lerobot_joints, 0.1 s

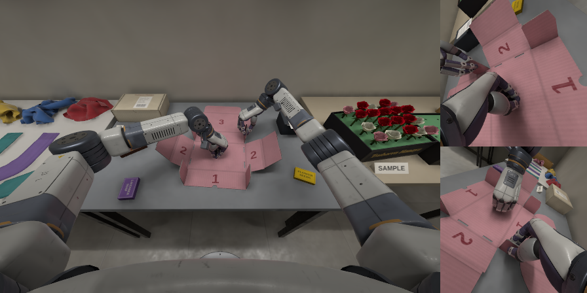R joints 67 14 -45 38 85 -93 -72, 645 -123 58, -17 1 -98, -3 100 1, 0, tips 15 39 125, 21 52 126, 4 52 125, -13 50 123, -28 51 109. L joints 71 26 -84 88 80 -62 -17, 536 19 16, -4 19 -98, -23 95 20, 0, tips 14 -40 124, 21 -48 124, 4 -49 124, -12 -51 121, -28 -53 109. Torso joints 636. Base. Head 0 50. Camera 126 0 564, 65 0 -76, 0 -100 0
{"right_j1.pos": 67.1, "right_j2.pos": 13.5, "right_j3.pos": -45.2, "right_j4.pos": 37.8, "right_j5.pos": 85.0, "right_j6.pos": -93.1, "right_j7.pos": -72.3, "right_grip.pos": 0, "right_thumb_x.pos": 14.9, "right_thumb_y.pos": 38.8, "right_thumb_z.pos": 124.6, "right_index_x.pos": 21.0, "right_index_y.pos": 52.3, "right_index_z.pos": 126.0, "right_middle_x.pos": 4.1, "right_middle_y.pos": 51.6, "right_middle_z.pos": 125.1, "right_ring_x.pos": -12.9, "right_ring_y.pos": 49.6, "right_ring_z.pos": 122.6, "right_little_x.pos": -28.4, "right_little_y.pos": 50.8, "right_little_z.pos": 109.5, "left_j1.pos": 70.5, "left_j2.pos": 26.0, "left_j3.pos": -84.3, "left_j4.pos": 87.9, "left_j5.pos": 79.8, "left_j6.pos": -61.6, "left_j7.pos": -16.8, "left_grip.pos": 0, "left_thumb_x.pos": 13.6, "left_thumb_y.pos": -40.0, "left_thumb_z.pos": 124.3, "left_index_x.pos": 20.8, "left_index_y.pos": -47.7, "left_index_z.pos": 124.1, "left_middle_x.pos": 4.2, "left_middle_y.pos": -48.7, "left_middle_z.pos": 124.4, "left_ring_x.pos": -12.1, "left_ring_y.pos": -50.7, "left_ring_z.pos": 121.1, "left_little_x.pos": -28.0, "left_little_y.pos": -53.1, "left_little_z.pos": 109.1, "t1.pos": 636.0, "forward.pos": 0.0, "left.pos": 0.0, "turn_left.pos": 0.0, "pan.pos": 0.0, "tilt.pos": 49.8}

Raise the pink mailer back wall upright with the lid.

{"right_j1.pos": 62.7, "right_j2.pos": 18.2, "right_j3.pos": -44.6, "right_j4.pos": 51.4, "right_j5.pos": 83.4, "right_j6.pos": -89.0, "right_j7.pos": -69.0, "right_grip.pos": 0, "right_thumb_x.pos": 20.9, "right_thumb_y.pos": 77.6, "right_thumb_z.pos": 101.3, "right_index_x.pos": 19.0, "right_index_y.pos": 29.3, "right_index_z.pos": 113.0, "right_middle_x.pos": 5.2, "right_middle_y.pos": 41.7, "right_middle_z.pos": 118.9, "right_ring_x.pos": -10.9, "right_ring_y.pos": 42.6, "right_ring_z.pos": 118.6, "right_little_x.pos": -28.0, "right_little_y.pos": 49.3, "right_little_z.pos": 109.3, "left_j1.pos": 69.7, "left_j2.pos": 25.9, "left_j3.pos": -84.9, "left_j4.pos": 86.9, "left_j5.pos": 79.4, "left_j6.pos": -61.2, "left_j7.pos": -17.5, "left_grip.pos": 0, "left_thumb_x.pos": 15.3, "left_thumb_y.pos": -44.5, "left_thumb_z.pos": 123.3, "left_index_x.pos": 21.5, "left_index_y.pos": -49.1, "left_index_z.pos": 125.2, "left_middle_x.pos": 4.2, "left_middle_y.pos": -49.0, "left_middle_z.pos": 125.4, "left_ring_x.pos": -12.1, "left_ring_y.pos": -51.5, "left_ring_z.pos": 121.1, "left_little_x.pos": -27.8, "left_little_y.pos": -53.6, "left_little_z.pos": 109.1, "t1.pos": 635.2, "forward.pos": 0.0, "left.pos": 0.1, "turn_left.pos": 0.0, "pan.pos": -0.1, "tilt.pos": 49.8}
